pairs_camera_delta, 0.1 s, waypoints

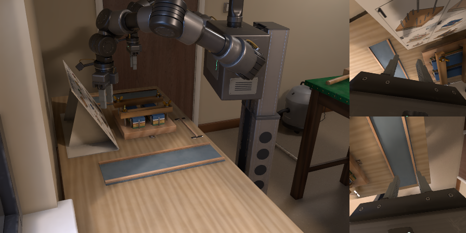R -222 -271 1762, -2 91 41, -34 -40 85, 44. L -248 -52 1196, -2 91 42, 21 -41 89, 47. Base. Camera 661, 2 -91 -42

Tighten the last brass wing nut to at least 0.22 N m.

done
